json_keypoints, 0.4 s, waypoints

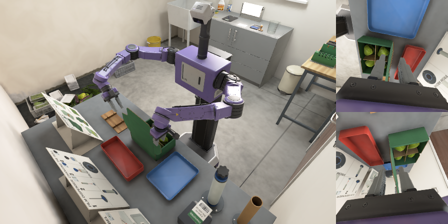R 600 -185 225, -1 71 -71, -100 -1 0, 35. L 595 195 250, 0 -17 -99, 100 1 -1, 35. Base. Camera 986 694 1066, -48 -53 -70, -73 68 -1
{"right": {"points": [601.3, -269.8, 309.8, 627.9, -184.5, 225.1, 572.7, -185.2, 225.0]}, "left": {"points": [595.7, 215.6, 368.5, 622.5, 195.5, 250.1, 567.9, 195.1, 250.3]}, "base": [0.0, 0.0, 0.000]}

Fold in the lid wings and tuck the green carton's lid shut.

{"right": {"points": [602.5, -223.6, 266.8, 628.3, -138.1, 182.0, 573.1, -139.3, 182.0]}, "left": {"points": [594.2, 210.8, 321.2, 621.9, 190.3, 203.1, 567.3, 189.3, 203.0]}, "base": [-0.1, 0.0, 0.000]}
